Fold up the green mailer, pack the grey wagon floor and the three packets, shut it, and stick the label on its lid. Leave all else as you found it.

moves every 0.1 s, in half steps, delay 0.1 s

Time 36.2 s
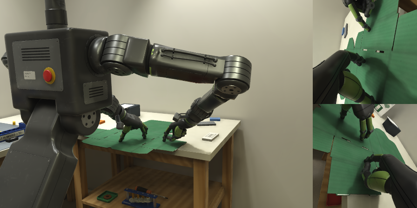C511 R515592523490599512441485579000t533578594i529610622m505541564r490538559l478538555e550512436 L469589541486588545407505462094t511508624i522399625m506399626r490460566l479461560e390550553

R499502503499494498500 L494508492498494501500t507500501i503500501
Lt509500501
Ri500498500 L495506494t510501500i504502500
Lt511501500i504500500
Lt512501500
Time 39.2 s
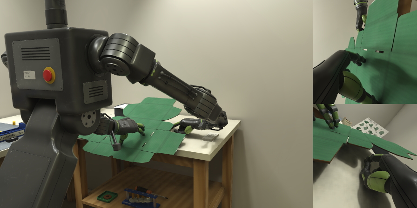C511 R520597560457585530431448550000t533578594i529609622m505541564r490538559l478538555e533539475 L468588538499568573412535467095t514509624i523398625m506399626r490460566l479461560e388559544

R464498521500496500500 L498508505491498505500
R486498507 L499508507479498511500t513494501i502505501
L502508508471500513500
L501510506469500514500
Ri500501499 L501510506471502518500i502506501
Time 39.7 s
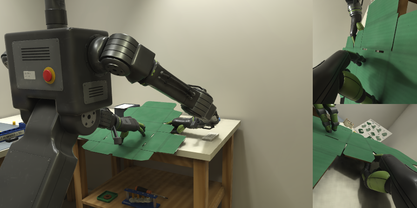C511 R514597563457585529430448549000t533578594i529609622m505541564r490538559l478538555e532539477 L468588539494577564410524463095t515508624i524397625m506399626r490460566l479461560e388558545

Ri500502499 L501512506471508522500
L497514508480514526500t507496501i504506502e505480522
Ri500505498 L496516509492520527500t503497501i505506502
L493518508499520523500i507506502
Ri499505498 L490518507501520515500t499499501
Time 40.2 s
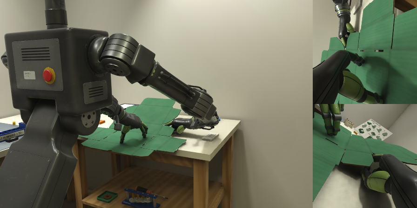C511 R514597563457586529429448548000t533578594i530607622m505541564r490538559l478538555e532539477 L469588541486585551404501472090t526504625i519399625m506399626r490460566l479461560e388553551

Ri499506498 L489518506504520512500t497500500i508505502
Ri498506497 L489518506504520512500t493501500i509505502
L490518507505526509500t494501500
L490518512505534504500t493502499i510505501
R503488505i499505498 L489522513502534499500t495502499i511503500
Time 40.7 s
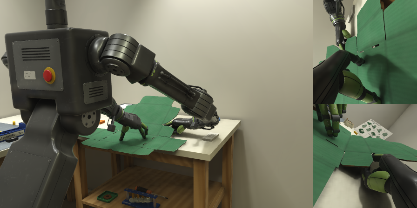C511 R514597563457586529429448548000t533578594i529609621m505541564r490538559l478538555e532539477 L469588544496581558400501492091t519505625i519400626m506399626r490460566l479461560e381548556

R505480506i499505498 L489526508500528496500t497502499i512501500
R502470499497496499500 L488526504499518498500t498501500i511499499
R493462488492490497500 L490524498497508504500t502499500i511498498
R490462481487484498500 L492520497t505498501i510497498
R488464477484480499500i501502499 Lt506498501i510495497
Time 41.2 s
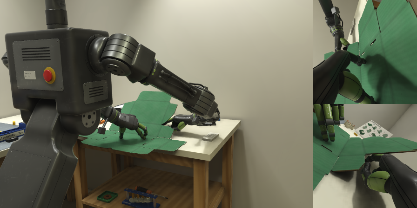C511 R514591562456587524427450547000t533578594i527612620m505541564r490538559l478538555e534535477 L469589546511580559401508508094t511509623i523402627m506399626r490460566l479461560e373546558

R486470473478478500500 L493520495507502505500t507498501i510493496
R484476474475476500500i502501500 L492522493520502503500i510491495
R482480471473478496500 L492524493528502501500t508497501i510489494e510518485
R481484467473482492500i502500500 L494524492530502500500i509492495e512518485
R479490464473486487500i503500500 L496522493522502502500t509498501
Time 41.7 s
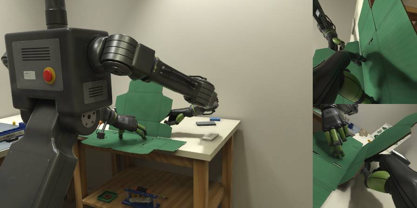C511 R511584555456590496417461541000t533578594i527612621m505541564r490538559l478538555e535528482 L468589546512569571401508509096t511508624i526394623m506399626r490460566l479461560e376550555

R476494463476492485500 L495520496t511497502i507501500
R502500504504502503500i504499500 L500498500498500501500i507502501
Ri504499500 Lt512497502i506503502
Ri503499500 Lt510498501i504504502
Lt509497501
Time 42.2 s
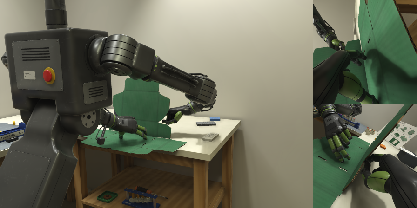C511 R510584553458590489416465541000t533578594i529610621m505541564r490538559l478538555e535528482 L469588546513565575401508510096t515509624i530394623m506399626r490460566l479461560e376550555

Li502504502
L495508498i501505502
L497514499t507496501i500506503
R498498496499498498500 L497520499i499506502
R493498488493496495500 L496520500t508495501i498507502
